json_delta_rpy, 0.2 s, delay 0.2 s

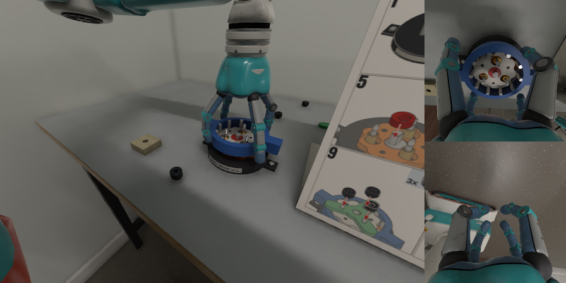R -155 -412 450, -2 0 -100, -89 45 1, 30, tips 0 -22 123, 21 0 123, 0 22 123, -21 0 123. L 382 151 871, 0 -1 -100, 78 -63 0, 102, tips 0 60 123, 76 0 122, 0 -55 123, -76 0 122. Base. Head 34 34. Camera 150 50 1020, 68 47 -57, 56 -83 0

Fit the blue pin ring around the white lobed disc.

{"left": {"position": {"x": 0.7, "y": -0.3, "z": -7.8}, "grip": 0.69}}
